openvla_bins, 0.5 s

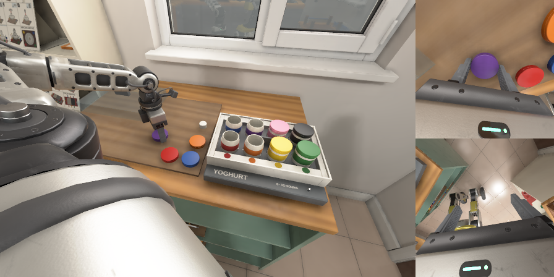R 395 183 43, 0 70 71, 70 51 -50, 110. L -178 -19 610, 0 71 71, 51 61 -61, 59. Base. Head 46 45. Camera 445, 0 -70 -71

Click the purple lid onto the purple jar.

128 128 128 128 128 128 255 129 119 119 128 128 128 107 128 128 128 128 128
